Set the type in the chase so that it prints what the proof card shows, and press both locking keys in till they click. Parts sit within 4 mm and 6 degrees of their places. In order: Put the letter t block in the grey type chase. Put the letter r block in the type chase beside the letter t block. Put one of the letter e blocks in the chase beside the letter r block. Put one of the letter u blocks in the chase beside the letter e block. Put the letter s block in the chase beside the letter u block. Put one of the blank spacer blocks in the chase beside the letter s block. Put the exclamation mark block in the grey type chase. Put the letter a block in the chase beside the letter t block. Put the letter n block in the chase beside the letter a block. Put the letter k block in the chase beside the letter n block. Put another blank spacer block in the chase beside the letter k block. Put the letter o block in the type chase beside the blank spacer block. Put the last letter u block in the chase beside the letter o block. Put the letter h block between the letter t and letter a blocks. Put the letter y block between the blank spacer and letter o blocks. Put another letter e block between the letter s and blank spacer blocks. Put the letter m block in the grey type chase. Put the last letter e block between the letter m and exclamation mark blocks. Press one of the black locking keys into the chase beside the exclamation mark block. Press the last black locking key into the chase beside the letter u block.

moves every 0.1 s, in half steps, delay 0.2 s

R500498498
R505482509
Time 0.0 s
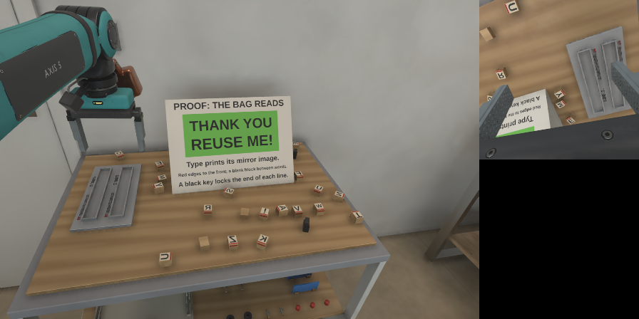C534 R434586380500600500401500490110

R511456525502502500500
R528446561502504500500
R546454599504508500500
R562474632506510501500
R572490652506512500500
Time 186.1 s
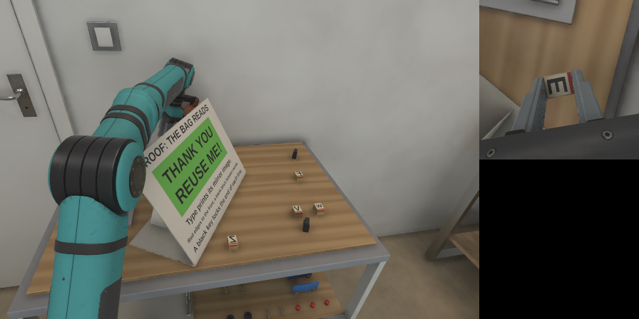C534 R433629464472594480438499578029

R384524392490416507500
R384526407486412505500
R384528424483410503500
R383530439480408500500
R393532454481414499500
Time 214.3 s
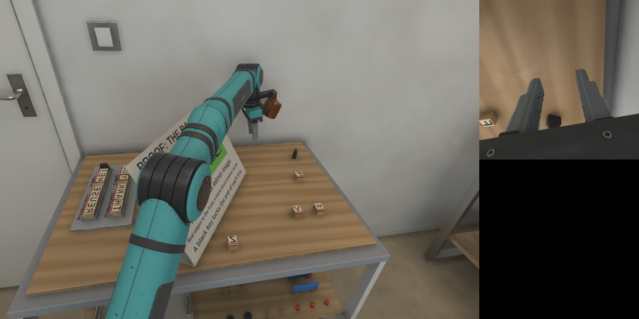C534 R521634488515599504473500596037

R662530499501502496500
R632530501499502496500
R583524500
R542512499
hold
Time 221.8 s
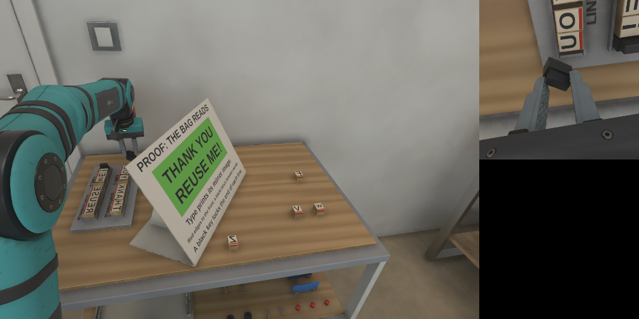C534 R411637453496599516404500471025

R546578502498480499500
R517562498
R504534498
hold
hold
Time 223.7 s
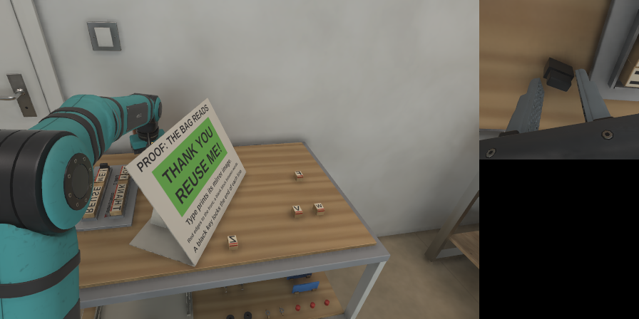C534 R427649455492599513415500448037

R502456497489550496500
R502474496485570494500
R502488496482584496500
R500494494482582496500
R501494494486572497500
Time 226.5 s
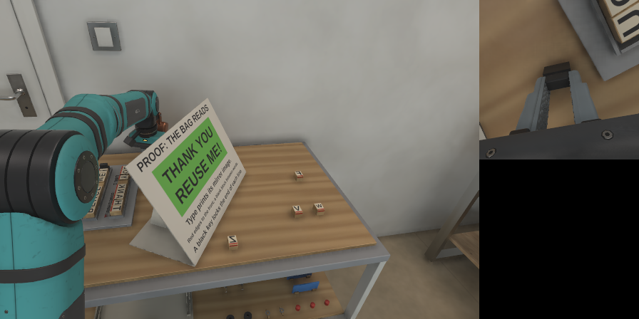C534 R427650454500600500401500515023

R465416495500482500500
R432432492500466500500
R404460488500450500500
R395490486500448500500
R406510487500456500500
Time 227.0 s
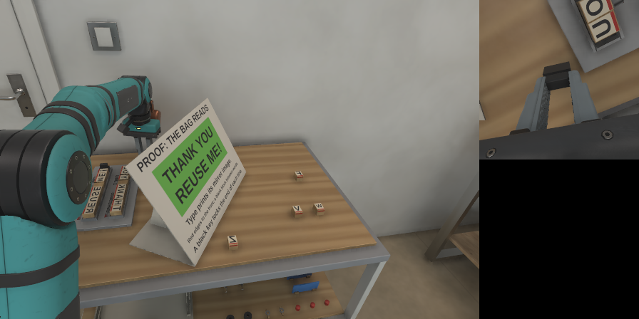C534 R423639454500600500400500508023

R430516491500472500500
R460512495
hold
R496500497500498502500
hold
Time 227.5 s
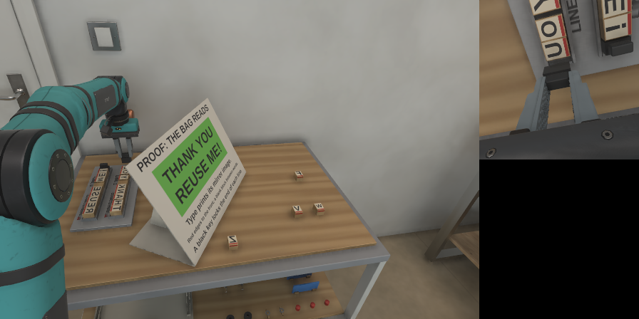C534 R407639452501600500402501481023

hold
hold
R500510498498500500500
R498522498
R498528498
R498522498498500500500
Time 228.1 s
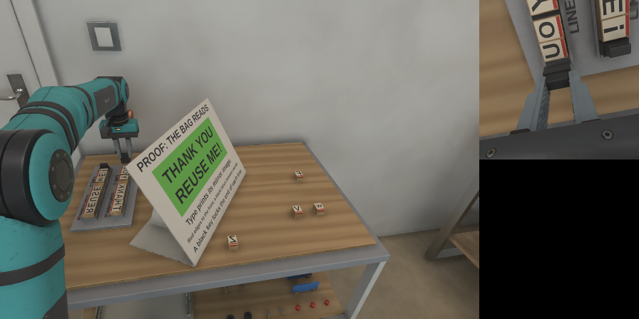C534 R406639452500600500402500481023

R502512492
R502504488
R503500484
R503500482
R502502488
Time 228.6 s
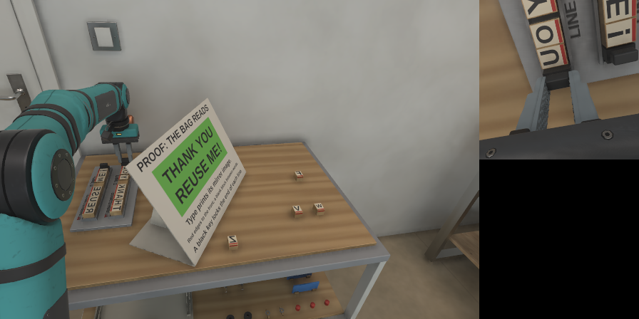C534 R406644452500600498402500481023

R503508495
R502510498
R502514500
R500512498
R500510498
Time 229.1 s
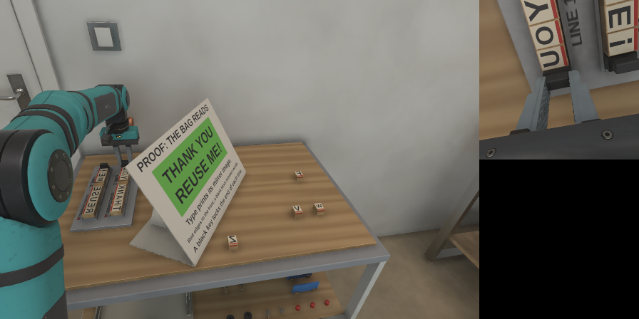C534 R407645450500600498402500481023

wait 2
R500506498
R500510498
R500516498
R500520498
R500524498
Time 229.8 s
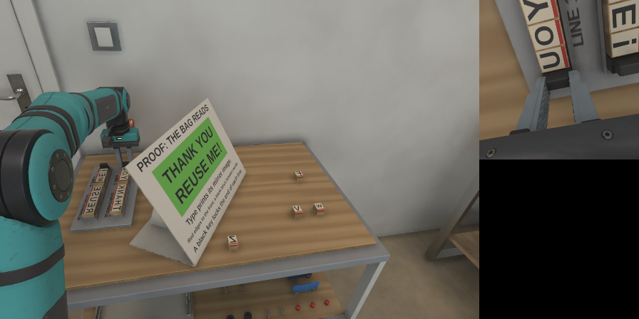C534 R407647450500600499402500481023

R499526496
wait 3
R501512496
R501502496
R501496496
R499494496
hold
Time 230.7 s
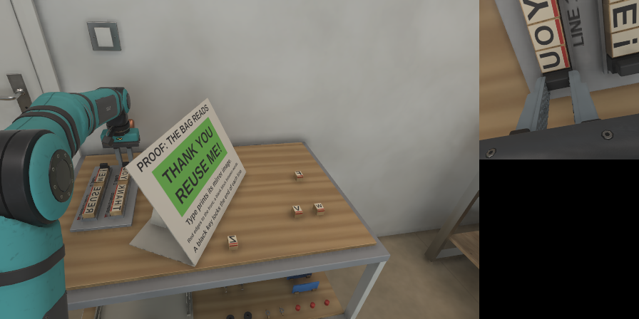C534 R407647450500600499402500480023

hold
hold
R501492496498500500520
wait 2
R500498498500500500500
R502480498
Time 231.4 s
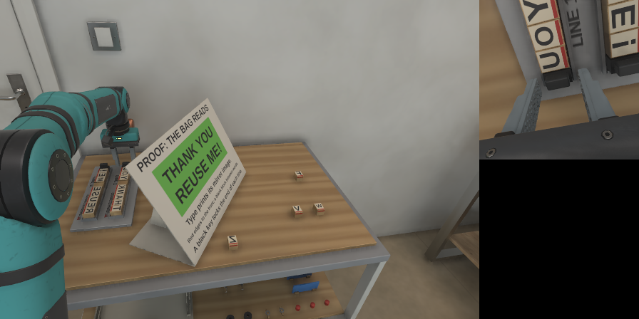C534 R406647450500600499402500480042

R505446497
R519406487500506500500
R544378472500514500500
R570364455500520500500
R589360444502526500500
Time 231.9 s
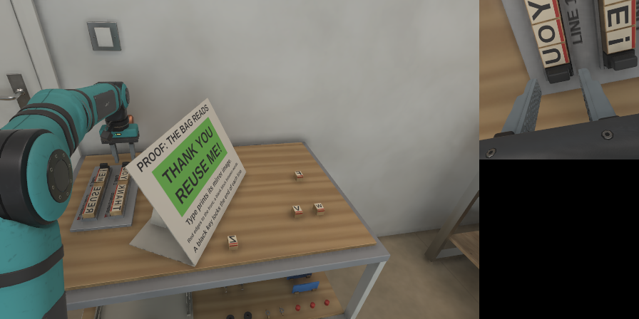C534 R407643450500600498402500480043

R596362439502526500500
R599364439500528498500
R599364439500528498500
R600366437500530498500
R604368436500530498500
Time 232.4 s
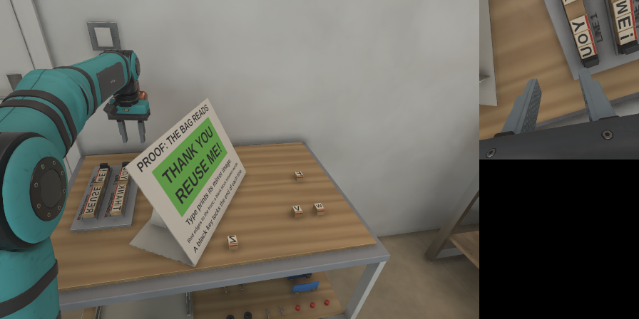C534 R423615440500600499400500496043

R607372433500530500500
R615384432500530500500
R620400430500528500500
R617430434500526500500
R602466442502522500500
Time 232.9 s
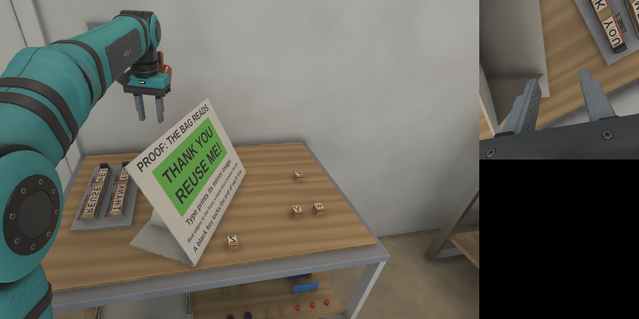C534 R441592429500600500401500514043

R576494457
R545506475499508498500
hold
R505500496
hold
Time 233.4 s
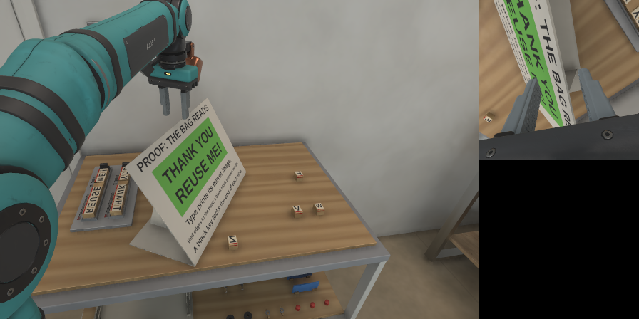C534 R461583418499600500405499530043

hold
hold
R501524497
R501552497
R501576497
R501582497
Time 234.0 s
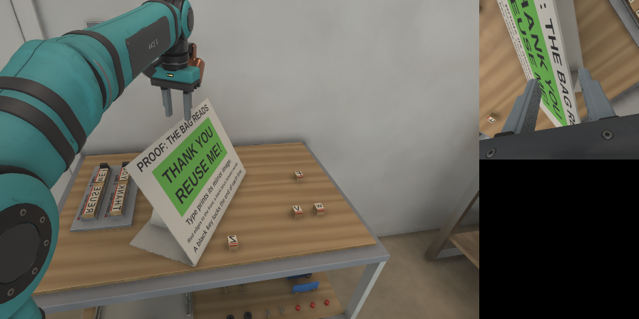C534 R462583418500600500405500530043

R503568495502502499500
R506550494
R516522491
R528502489
R541484484
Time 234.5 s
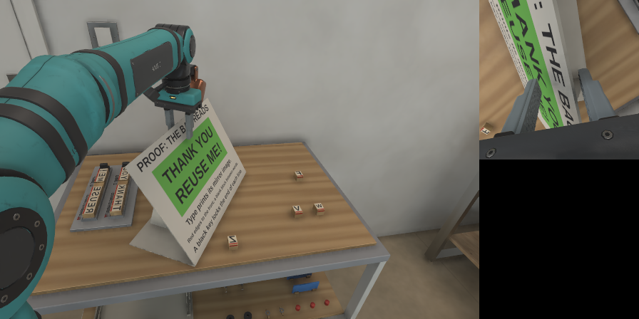C534 R463597418500600500405500531043

R553474481
R560470478
R566470476
R566472476
R568472476
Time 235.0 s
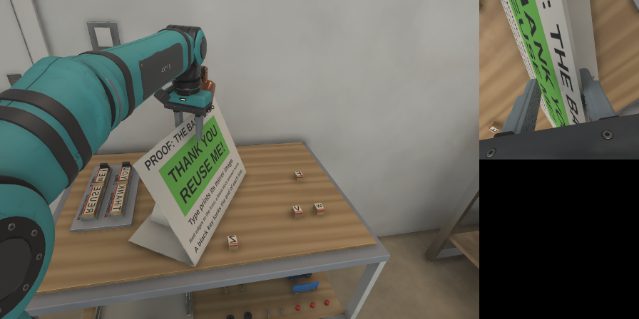C534 R471596415500600500405500531043

R568476476
R568478476
R568482476
R566484476
R558486479
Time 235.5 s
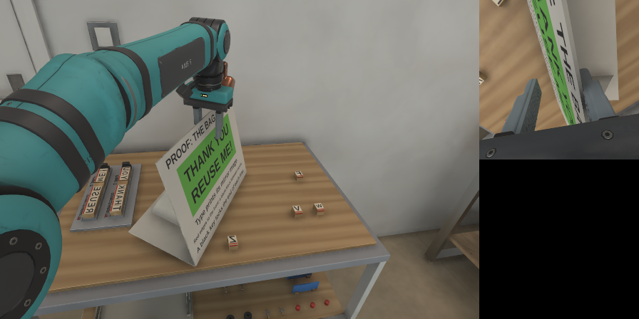C534 R484591411500600500405500531043

R547488483
R529492486
hold
R504496494
hold
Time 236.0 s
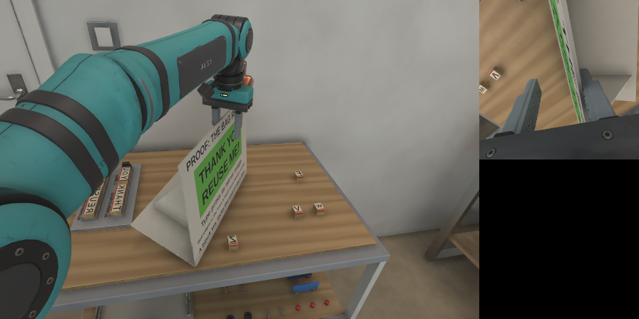C534 R495589407500600500405500531043

hold
hold
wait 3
R497496499500500500460
R497496499500500500460
R497496497500500500471
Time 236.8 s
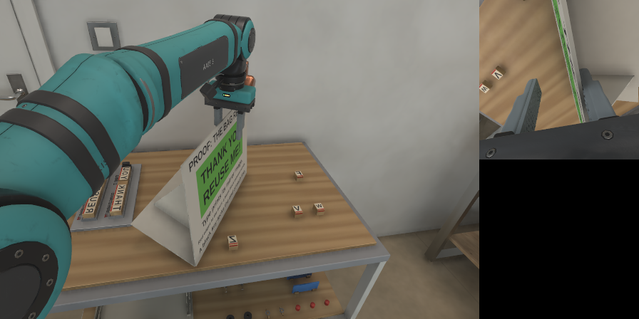C534 R496589407500600500405500531040

hold
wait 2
R499482498
R499454498
R498422501500502500500
R500398506501508502500
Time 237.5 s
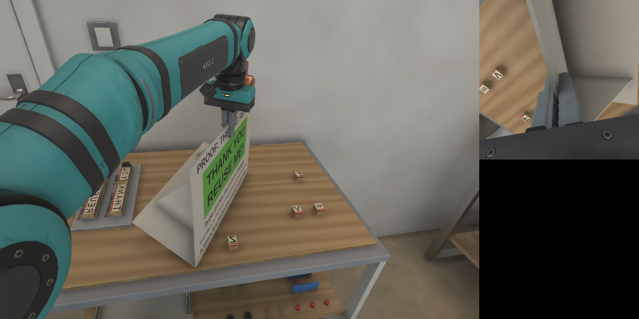C534 R496589407500600500405500531003

R502402518503522501500
R507430533502542499500
R510462545502556499500
R512484552500564500500
R512494555500568500500
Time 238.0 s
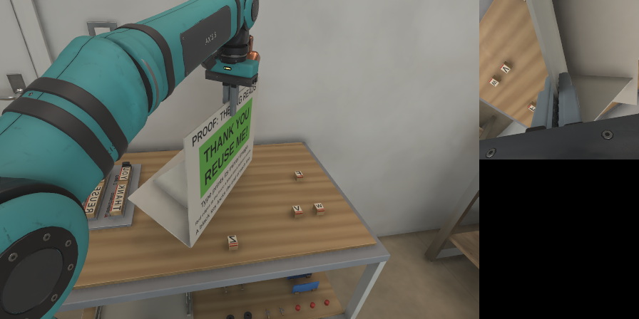C534 R496575409500600500407500537003

R511494553500568500500
R511496552500568500500
R511494554501568501500
R513496558502568501500
R514498564500568500500
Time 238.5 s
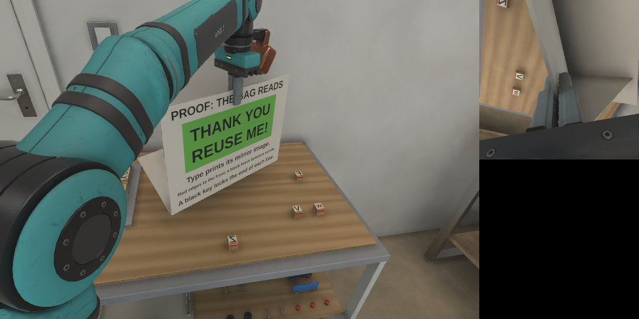C534 R499572419501600500432500573003

R514516561500558500500
R511550549500544500500
R506576532502526501500
R502586515
R499572504
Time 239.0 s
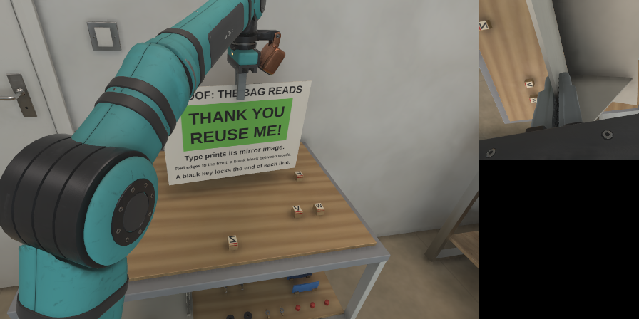C534 R502573431500600500471500596003

R498548500
R498526498
R498512498
R498504498500500500500
hold
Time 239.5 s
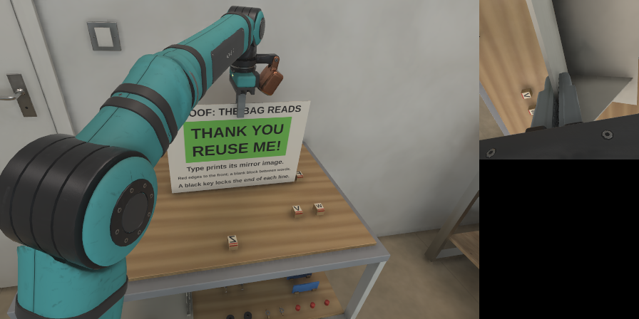C534 R502588434500600500478500598003

hold
hold
R498498498500500500540
hold
hold
hold
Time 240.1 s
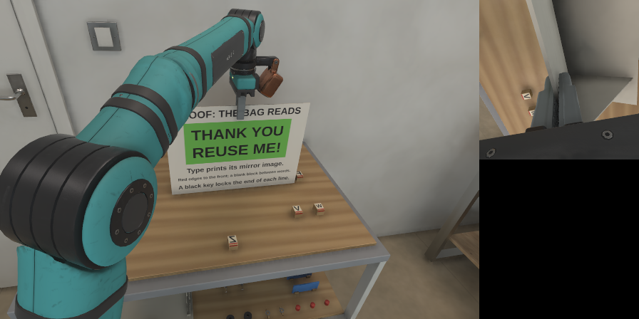C534 R503589434500600500478500598003

R498496498
hold
R496498507
R493500523
R489504543
R485506558
